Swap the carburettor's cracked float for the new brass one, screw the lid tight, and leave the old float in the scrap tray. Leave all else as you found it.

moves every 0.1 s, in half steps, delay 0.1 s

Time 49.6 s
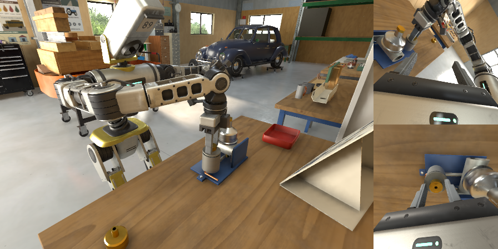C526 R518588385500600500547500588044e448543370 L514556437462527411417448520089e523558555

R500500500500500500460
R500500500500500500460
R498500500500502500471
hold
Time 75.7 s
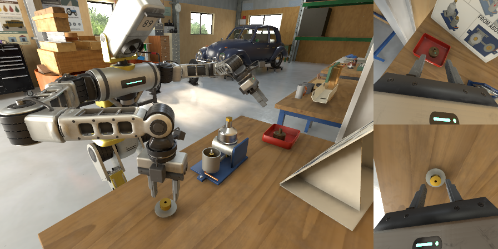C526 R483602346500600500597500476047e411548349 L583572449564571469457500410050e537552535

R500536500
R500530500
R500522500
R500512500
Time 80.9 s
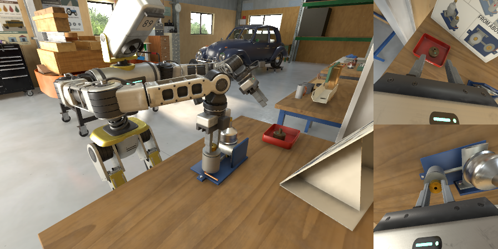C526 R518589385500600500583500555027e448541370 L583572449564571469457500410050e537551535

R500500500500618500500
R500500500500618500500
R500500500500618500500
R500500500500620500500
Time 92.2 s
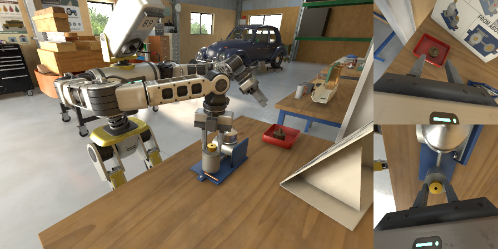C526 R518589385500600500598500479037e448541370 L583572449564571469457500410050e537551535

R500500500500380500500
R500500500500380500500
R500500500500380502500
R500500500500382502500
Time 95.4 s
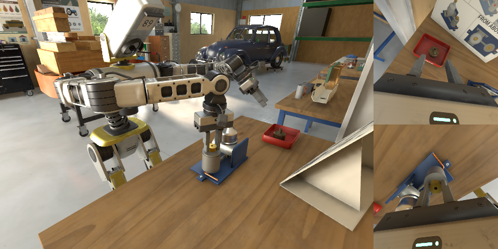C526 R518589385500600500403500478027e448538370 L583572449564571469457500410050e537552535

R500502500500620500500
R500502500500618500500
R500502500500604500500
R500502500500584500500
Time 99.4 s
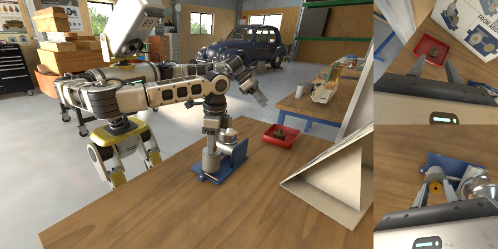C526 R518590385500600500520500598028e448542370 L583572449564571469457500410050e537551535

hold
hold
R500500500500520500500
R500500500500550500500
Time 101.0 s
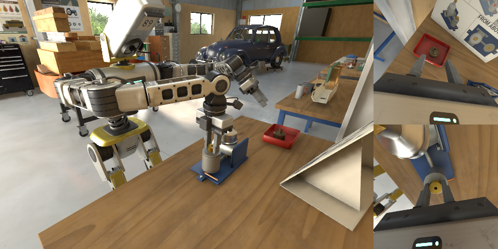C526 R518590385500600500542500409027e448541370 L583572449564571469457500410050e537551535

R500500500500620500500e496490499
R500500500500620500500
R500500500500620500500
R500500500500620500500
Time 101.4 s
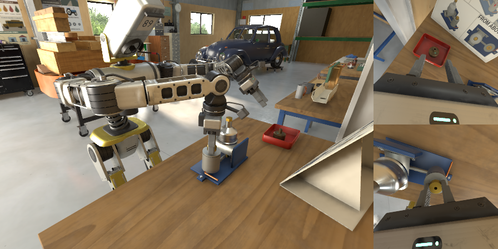C526 R518590385500600500467500406027e448540370 L583572449564571469457500410050e537552535

R500500500500620500500
R500500500500620500500
R500502500500620500500
R500502500500620500500
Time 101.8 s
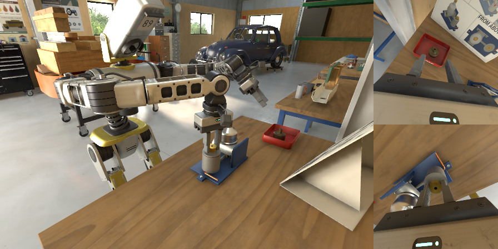C526 R518590385500600500403500477027e447539370 L583572449564571469457500410050e537552535

R500502500500622500500
R500502500500622500500
R500502500500612500500
R500502500500596500500
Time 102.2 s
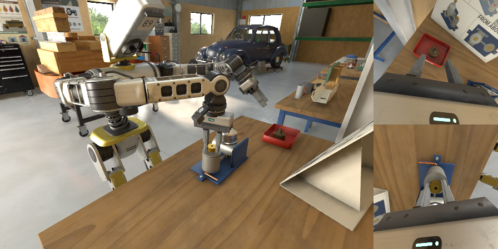C526 R518590385500600500415500552027e447538370 L583572449564571469457500410050e537552535

R500502500500566500500
R500502500500532500500
hold
hold
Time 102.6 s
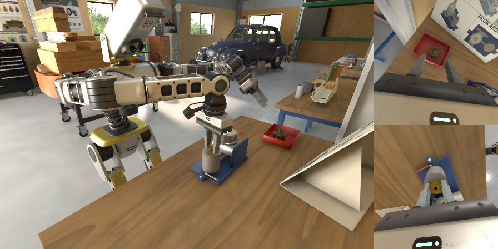C526 R518590385500600500442500581027e447537370 L583572449564571469457500410050e537552535

R500502500500498500510
hold
hold
hold
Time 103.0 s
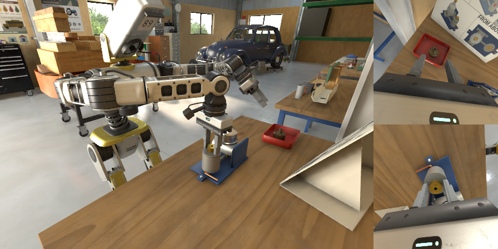C526 R518590385500600500442500581037e447537370 L583572449564571469457500410050e537552535

R500498500500494500500
R500498500500466500500
R500500500500434500500
R500500500500406500500
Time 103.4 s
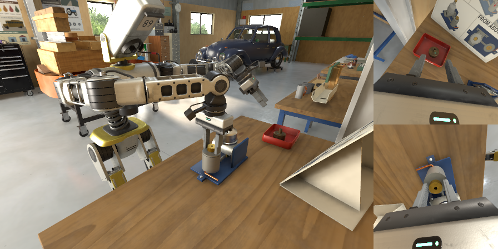C526 R518590385500600500423500564037e447537370 L583572449564571469457500410050e537552535

R500500500500390500500
R500500500500382500500
R500500500500380500500
R500500500500380500500
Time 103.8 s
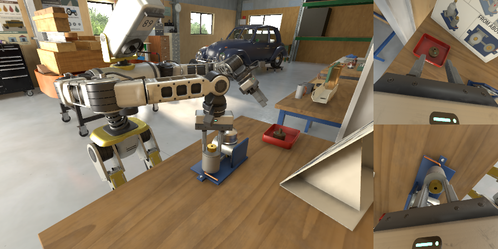C526 R518590386500600500400500496037e448538370 L583572449564571469457500410050e537552535

R500500500500380500500
R500500500500380500500
R500500500500380500500
R500500500500380500500
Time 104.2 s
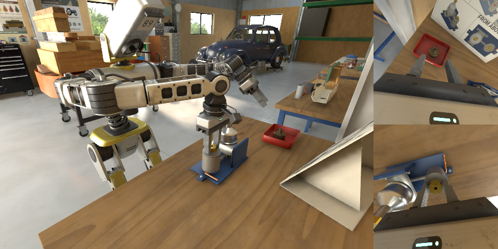C526 R518590385500600500449500414037e448540370 L583572449564571469457500410050e537552535

R500500500500380500500
R500500500500380500500
R500500500500380500500
R500500500500380498500
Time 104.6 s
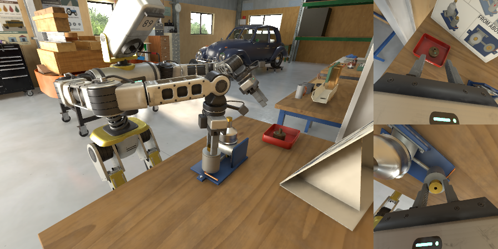C526 R518590385499600500524500403037e448541370 L583572449564571469457500410050e537552535

R500500500500380500500
R500500500500380500500
R502500500500380500500
R500500500500380500500
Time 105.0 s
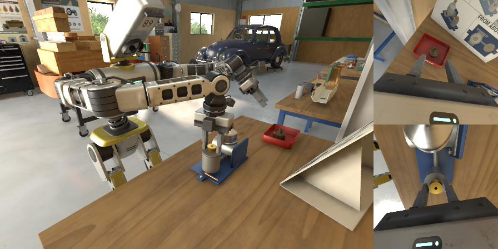C526 R518590385500600500595500468037e448541370 L583572449564571469457500410050e537552535

R500500500500380500500
R500500500500380500500
R500500500500380500500
R500500500500380500500
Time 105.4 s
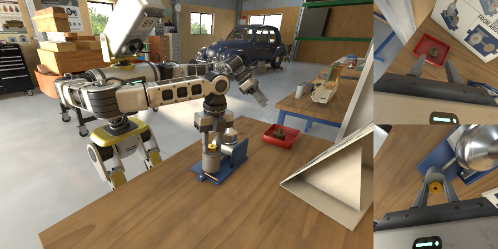C526 R518590385500600500590500544037e448542370 L583572449564571469457500410050e537552535

R500500500500382500500
R500500500500396500500
R500500500500416500463
R500500500500450500500
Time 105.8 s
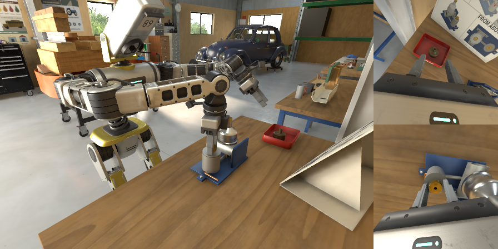C526 R518590386500600500530500595037e448542370 L583572449564571469457500410050e537552535

hold
R500500500
R500500500500506500500
R500500500500534500500
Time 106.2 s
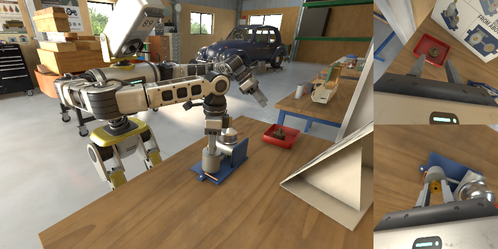C526 R518590385500600500517500599027e448543370 L583572449564571469457500410050e537552535

R500500500500566500500
R500500500500594500500
R500500500500612500500
R500500500500620502500
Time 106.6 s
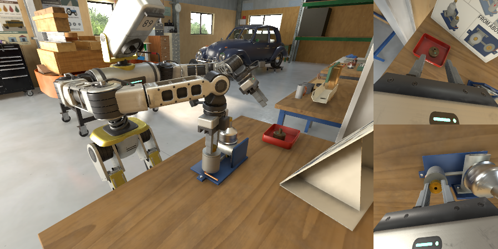C526 R518590385500600500573500569027e448542370 L583572449564571469457500410050e537552535

R500500500500620502500
R500500500500620500500
R500500500500620500500
R500500500500620500500
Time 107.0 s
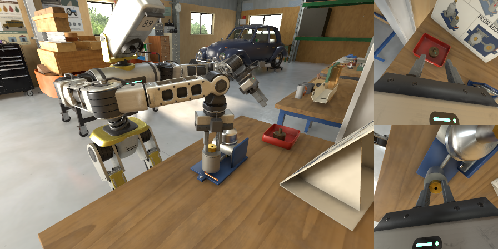C526 R518590385500600500599500487027e448542370 L583572449564571469457500410050e537552535

R500500500500620500500
R500500500500620500500
R500500500500620500500
R500500500500620500500e502490502
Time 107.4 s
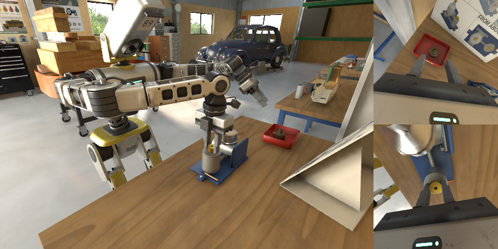C526 R518590385500600500552500415027e448541370 L583572449564571469457500410050e537552535

R500500500500620500500
R500500500500620500500
R500500500500620500500
R500500500500620500500
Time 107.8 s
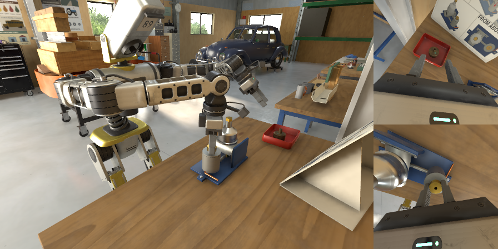C526 R518590385500600500477500403027e448540370 L583572449564571469457500410050e537552535

R500500500500620500500
R500500500500620500500
R500502500500620500500
R500502500500620500500
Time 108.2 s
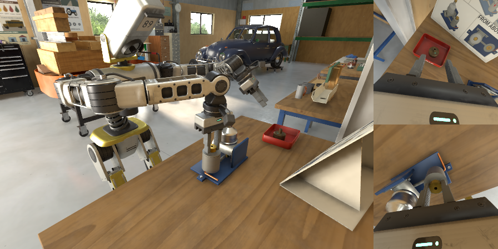C526 R518590385500600500406500466027e448539370 L583572449564571469457500410050e537552535

R500502500500620500500
R500502500500620500500
R500502500500618500500
R500502500500604500500
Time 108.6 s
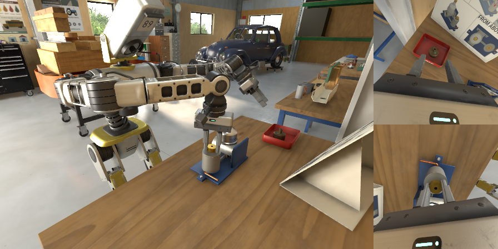C526 R518590385500600500414500552027e448538370 L583572449564571469457500410050e537552535

R500502500500584500500
R500502500500550500500
hold
hold
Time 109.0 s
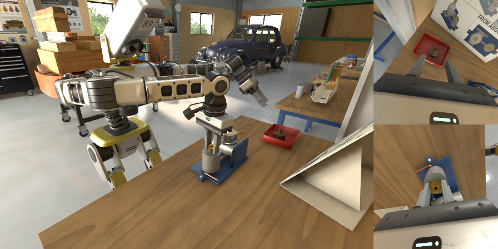C526 R518590385500600500441500581027e448537371 L583572449564571469457500410050e537552535

R500502500500500500500
hold
R500502500500500500510
hold
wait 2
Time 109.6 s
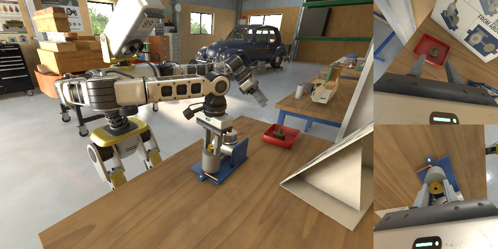C526 R518590385500600500442500581037e448537371 L583572449564571469457500410050e537552535

R500498500500494500500
R500498500500466500500
R500498500500434500500
R500500500500406500500
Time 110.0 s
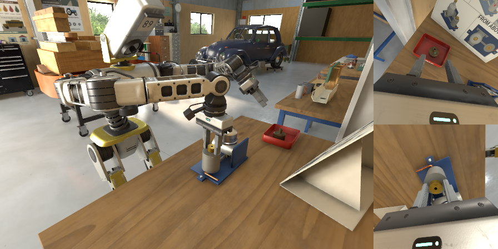C526 R518590385500600500429500570037e448538370 L583572449564571469457500410050e537552535

R500502500500388500500
R500502500500380500500
R500500500500380498500
R500498500500380498500
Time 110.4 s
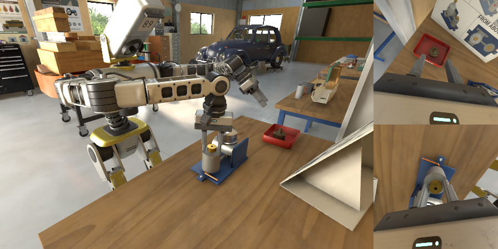C526 R518590385500600500400500496037e448539370 L583572449564571469457500410050e537552535

R500500500500380500500
R502500500498380500500
R502500500500380500500
R500500500500380500500
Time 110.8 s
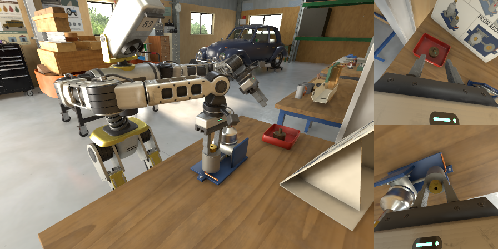C526 R518590385500600500432500427037e448540370 L583572449564571469457500410050e537552535

R498500500500380500500
R498500500500380500500
R500500500500380500500
R502500500500380500500
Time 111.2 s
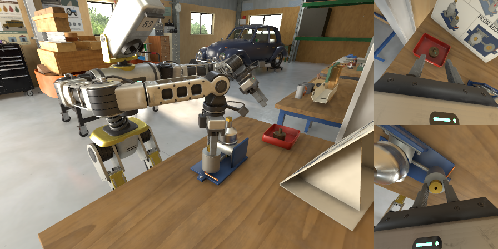C526 R518590385500600500525500403037e448541370 L583572449564571469457500410050e537552535

R500500500500380500500
R500500500500380500500
R500500500500380500500
R500500500500380500500
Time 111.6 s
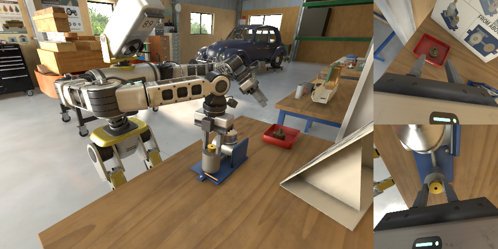C526 R518590385500600500591500458037e448542370 L583572449564571469457500410050e537552535

R500500500500380500500
R500500500500380500500
R500500500500380500500
R500500500500380500500
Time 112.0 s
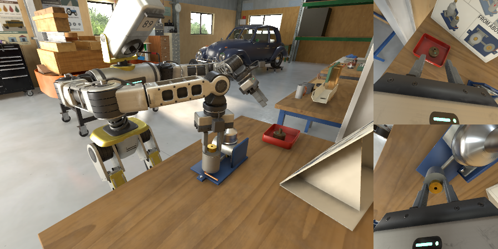C526 R518590385500600500594500534037e448542370 L583572449564571469457500410050e537552535

R500500500500384500500
R500500500500396500500
R500500500500416500463
R500500500500450500500
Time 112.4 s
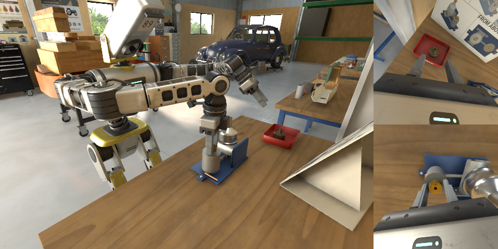C526 R518590385500600500530500595037e448543370 L583572449564571469457500410050e537552535

hold
hold
R500500500500506500500
R500500500500534500500
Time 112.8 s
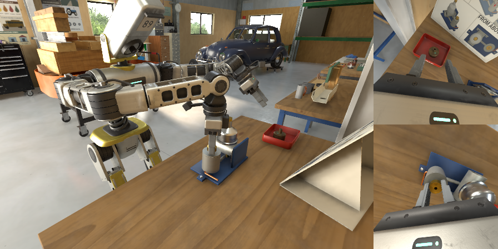C526 R518590385500600500516500599027e448543370 L583572449564571469457500410050e537552535

R500500500500566500500
R500500500500592500500
R500502500500608500500
R500502500500614500500
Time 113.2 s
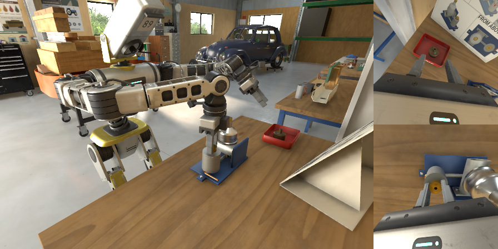C526 R518590385500600500556500583027e448543370 L583572449564571469457500410050e537552535

R500502500500616500500
R500502500500618500500
R500502500500618500500
R500502500500616500500
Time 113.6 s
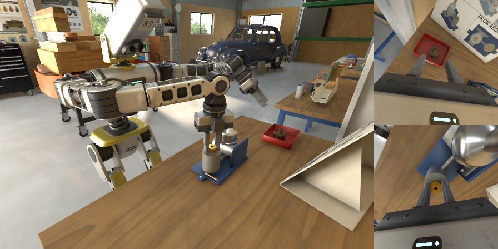C526 R518590385500600500599500512027e448542370 L583572449564571469457500410050e537552535

R500502500500616500500
R500502500500618500500e498492500
R500502500500618500500
R500502500500616500500
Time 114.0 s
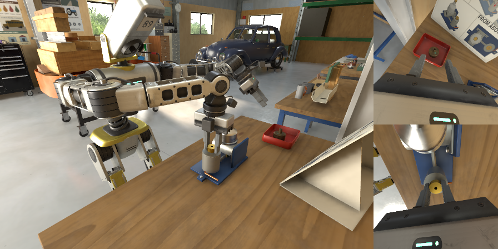C526 R518590385500600500566500425027e448541370 L583572449564571469457500410050e537552535

R500502500500616500500
R500502500500618500500
R500502500500618500500
R500502500500616500500
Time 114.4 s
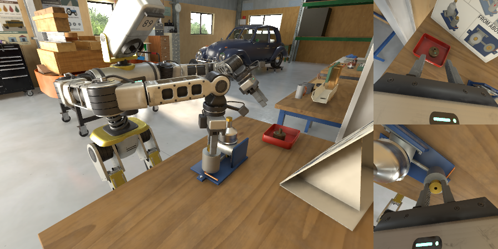C526 R518590385500600500485500401027e448540370 L583572449564571469457500410050e537552535

R500502500500616500500
R500502500500618500500
R500502500500616500500
R500502500500602500500
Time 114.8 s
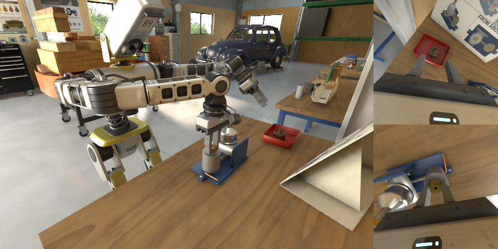C526 R518590385500600500422500438027e448540370 L583572449564571469457500410050e537552535

R500502500500584500500
R500500500500552500500
R500500500500522500500
hold
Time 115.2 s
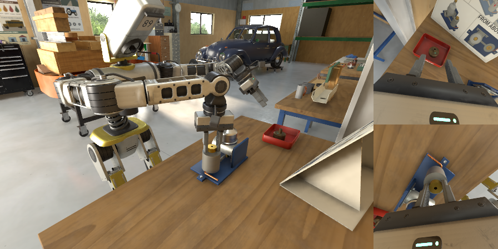C526 R518590386500600500400500492029e448539370 L583572449564571469457500410050e537552535

hold
R500500498500502500517
hold
R500500500
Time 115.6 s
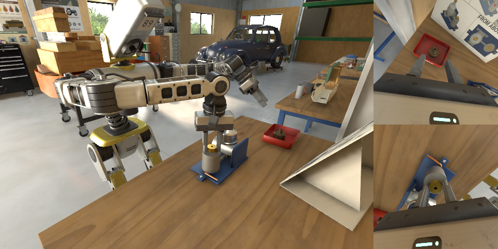C526 R518590385500600500400500493045e448539370 L583572449564571469457500410050e537552535

hold
hold
R500494500
R500484500498500498500
R495472495495500493500
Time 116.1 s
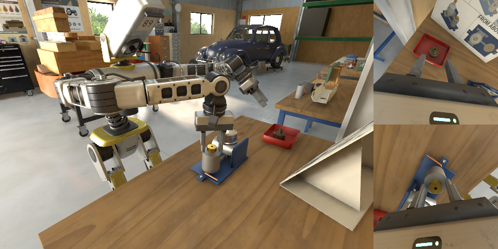C526 R518590385500600500400500494046e447538370 L583572449564571469457500410050e537552535

R490462488492500486500
R481452480490500478500
R474446475485500471505
R466448467480500464500
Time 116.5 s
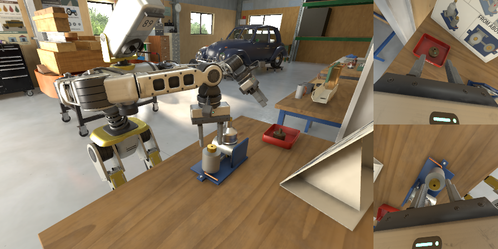C526 R516582383510599495401510494046e441535365 L583572449564571469457500410050e537552535

R460450464479500459511
R458450462480500457500
R458452463479498459508e403488465
R461456468482498464500e413492475
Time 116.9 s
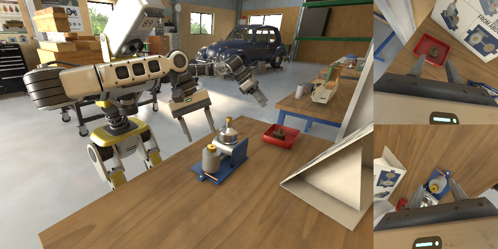C526 R507570374542588479409541489070e417530353 L583572449564571469457500410050e537552535

R466464473485500471500
R477474481490500480500
R488482490492500486500
R495492495
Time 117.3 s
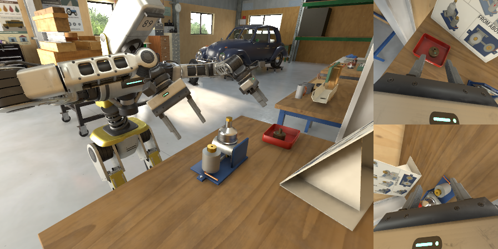C526 R501563370558576471419556484070e406530351 L583572449564571469457500410050e537552535

hold
R500500500500500500500
hold
hold
